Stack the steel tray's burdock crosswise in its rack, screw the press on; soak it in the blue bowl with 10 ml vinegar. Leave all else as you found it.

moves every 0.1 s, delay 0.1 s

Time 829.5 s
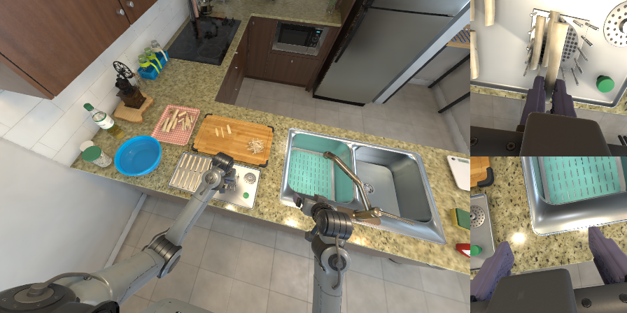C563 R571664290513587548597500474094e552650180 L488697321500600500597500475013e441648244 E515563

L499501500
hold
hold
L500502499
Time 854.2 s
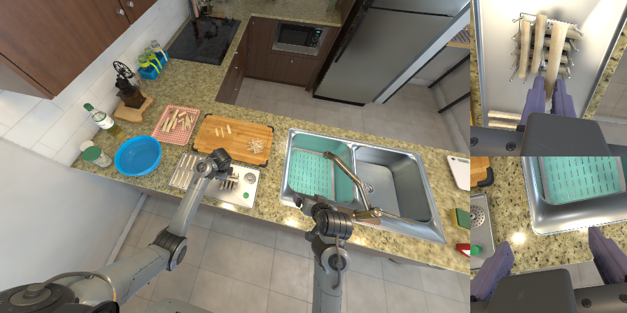C563 R571664290513587548597500475094e552650180 L483699326500600500475500403013e445647247 E515563

L500531499
L500536499
L500533500500500500505
L499521500
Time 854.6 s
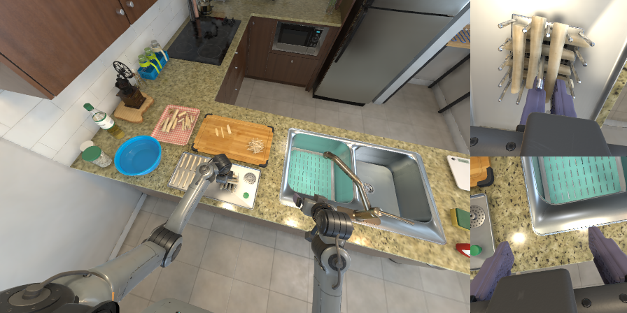C563 R571664290513587548597500474094e552650180 L483712325500600500475500403013e440647249 E515563

hold
hold
hold
hold
L501474500
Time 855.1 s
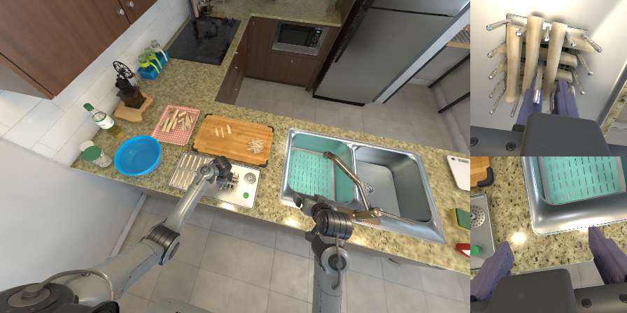C563 R571664290513587548597500475094e552650180 L483715326500600500475500403018e438647251 E515563

L498452501500497500500
L484466506500480500500
L469492511500462500500
L460507514500452500500
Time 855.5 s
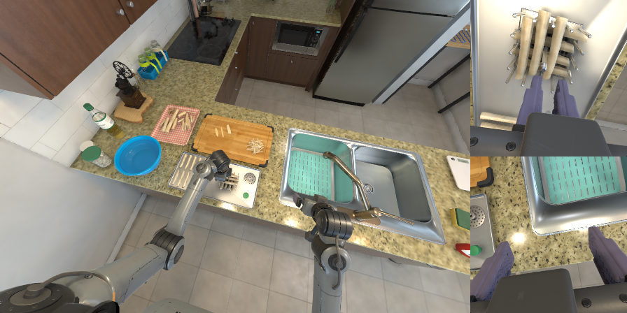C563 R571664290513587548597500475094e552650180 L481702327500600500487500401018e442647247 E515563

L459512515500449500504
L459514515500448500500
L459515516500448500500
L458515516500448500500
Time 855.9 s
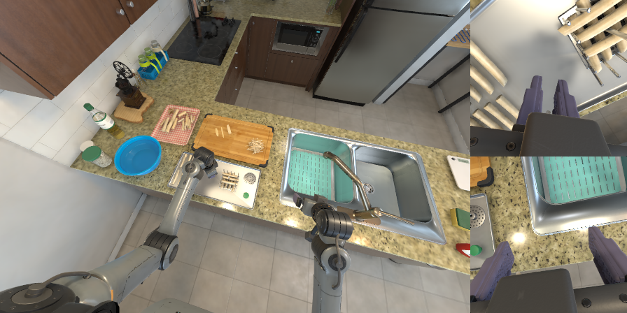C563 R571664290513587548597500475094e552650180 L463707333501600500560500420018e437648247 E515563

L461513515500452501500
L477508508500471501500
L493502502
L500500500500499500500
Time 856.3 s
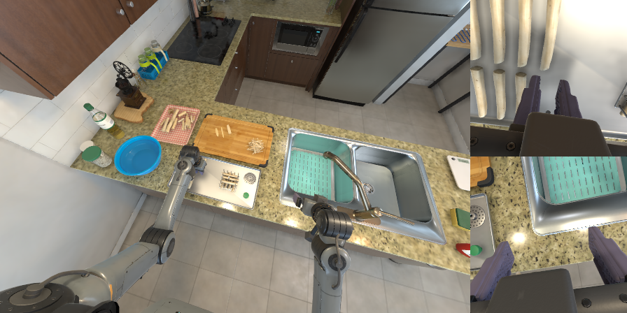C563 R571664290513587548597500475094e552650180 L447712339500600500596500474022e434647250 E515563

L500500500
hold
hold
L499515500
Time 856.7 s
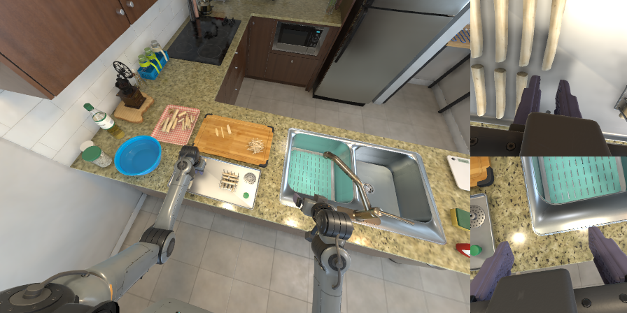C563 R571664290513587548597500475094e552650180 L447712339500600500597500475022e434647250 E515563

L497529501
L498524500
L500511501
L500504500
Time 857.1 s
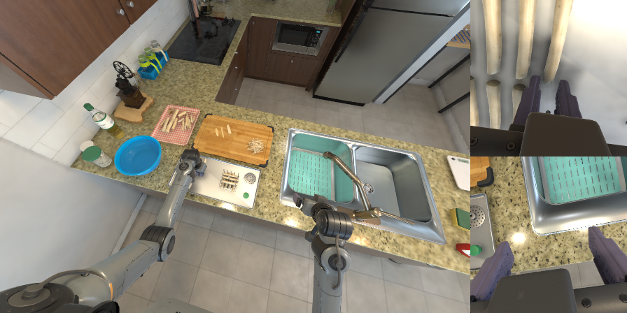C563 R571664290513587548597500475094e552650180 L447722339500600500597500475022e434646252 E515563

hold
hold
L500500500500500500489
hold
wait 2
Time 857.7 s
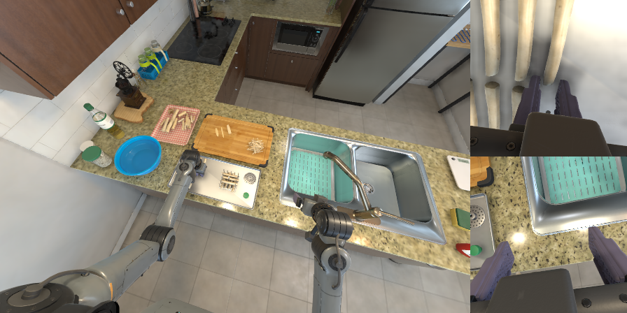C563 R571664290513587548597500475094e552650180 L446722339500600500597500475022e434647251 E515563

hold
hold
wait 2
L504474498500504500500
L508448495500510500500
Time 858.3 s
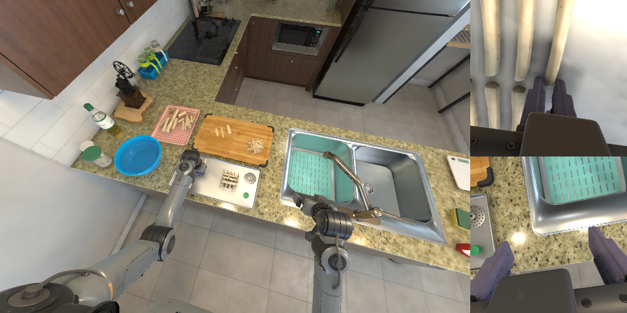C563 R571664290513587548597500475094e552650180 L446722339500600500597500475013e434647252 E515563

L516445491500519500500
L522454486500528500500
L525470485500540500500
L525487485500550500500
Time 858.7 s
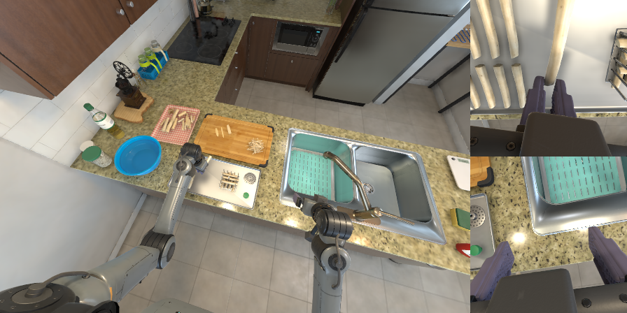C563 R571664290513587548597500475094e552650180 L453700335500600500586500449013e435648246 E515563

L527497483499555500500
L529501482500555500500
L529502483500554500500
L526502484499550500500
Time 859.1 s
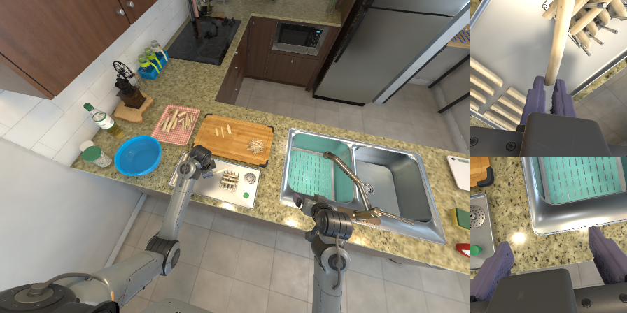C563 R571664290513587548597500474094e552650180 L465697328500600500523500403013e440649242 E515563

L517501490500531500500
hold
hold
L500500501499499499500
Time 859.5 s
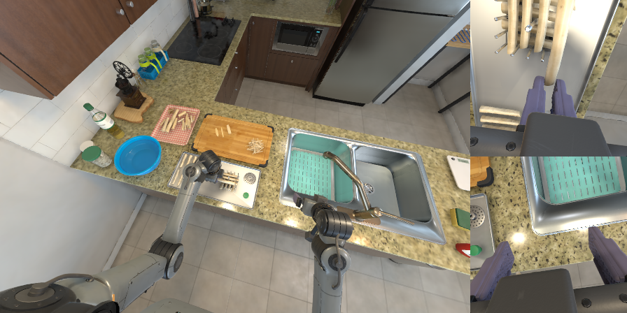C563 R571664290513587548597500475094e552650180 L472698323500600501474500403013e442649241 E515563

L500500500
hold
hold
hold
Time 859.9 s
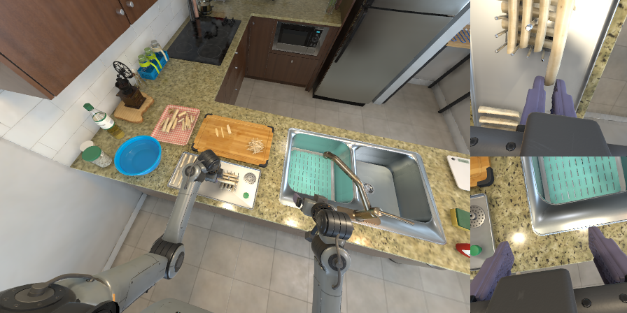C563 R571664290513587548597500475094e552650180 L472698323500600500475500403013e443648241 E515563

L500502501500501500500
L500506501500502500500
L500515501
L501523500
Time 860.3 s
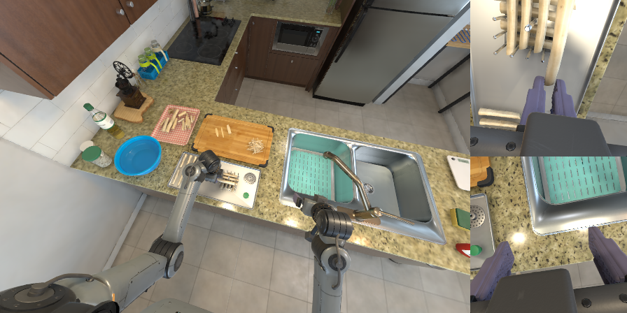C563 R571664290513587548597500475094e552650180 L472700323500600500473500404013e442648241 E515563

L500526499
L500527500
L500527500
L500524500501500500505
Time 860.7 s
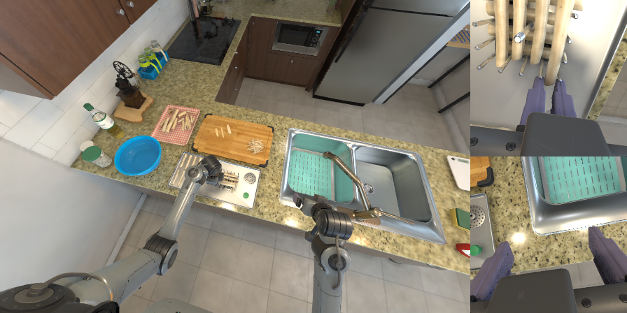C563 R571664290513587548597500475094e552650180 L472712323500600499473500404013e437649243 E515563

L500514500
L500504500500500500500
hold
hold
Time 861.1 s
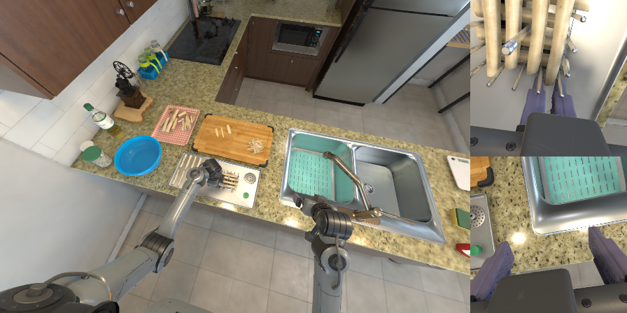C563 R571664290513587548597500475094e552650180 L472717323500600500473500404014e434648245 E515563

hold
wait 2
L492487501500491500500
L484476502500479500500
L481484500500466500500
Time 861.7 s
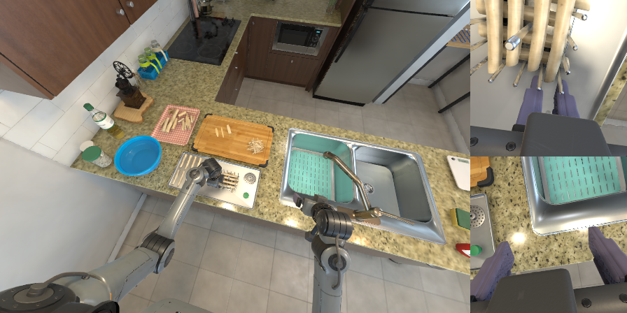C563 R571664290513587548597500475094e552650180 L471714324500600500479500402018e435649244 E515563

L481496499500456500500
L479501498500452500500
L475502498500452500504
L463503497500454500500
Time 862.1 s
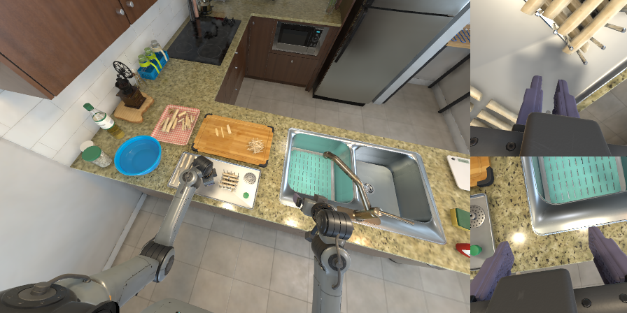C563 R571664290513587548597500475094e552650180 L462710323501600500540500408018e435650238 E515563

L451504496500455500500
L445504496499457501500
L449503496499462501500
L469502498500478500500
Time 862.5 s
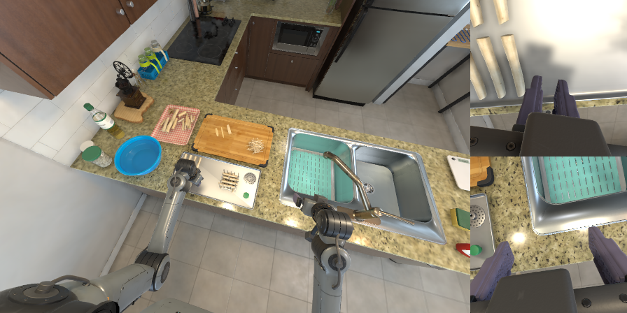C563 R571664290513587548597500475094e552650180 L442712322500600500590499456018e432651232 E515563

L490501499500493500500
hold
hold
hold
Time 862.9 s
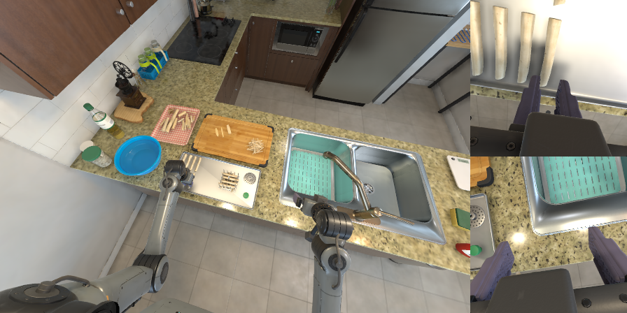C563 R571664290513587548597500475094e552650180 L434712321501600500597499475022e431651231 E515563

hold
L499515500
L498529500
L498524500
